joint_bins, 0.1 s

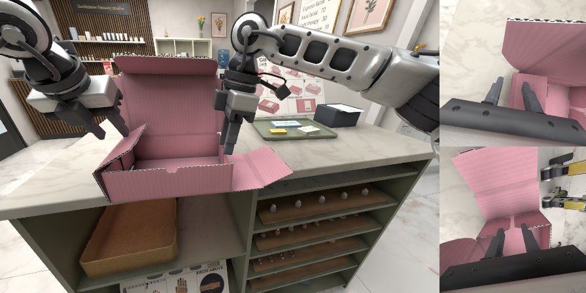R joints 114 32 -89 86 -65 95 -30, 459 -101 955, 2 19 -98, -100 3 -2, 35. L joints 111 41 -80 102 -95 90 -121, 505 142 987, 54 -10 -84, -7 -99 7, 40. Torso joints 217. Base. Head -12 27. Camera 129 -18 1121, 87 -18 -45, -20 -98 0

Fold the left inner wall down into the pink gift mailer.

128 128 128 128 128 128 128 85 129 123 125 129 124 131 134 117 128 128 128 128 128 128
